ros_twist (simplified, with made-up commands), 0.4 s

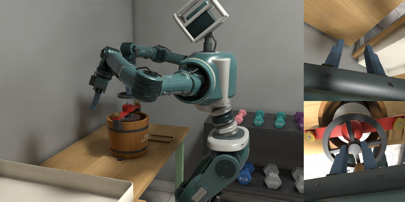R 403 26 318, -1 1 -100, 8 -100 -1, 27. L 407 361 328, 33 12 -94, -41 91 -3, 42. Base. Camera -225 1428 634, 33 -91 -23, -94 -34 -1

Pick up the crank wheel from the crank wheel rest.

right_twist: {linear: {x: 0.014, y: 0.009, z: -0.009}, angular: {x: 0.00, y: 0.00, z: 0.00}}
right_gripper: {position: 0.000}
left_twist: {linear: {x: 0.000, y: 0.000, z: 0.000}, angular: {x: 0.00, y: 0.00, z: 0.00}}
left_gripper: {position: 0.042}
cmd_vel: {linear: {x: 0.000, y: 0.000}, angular: {z: 0.000}}
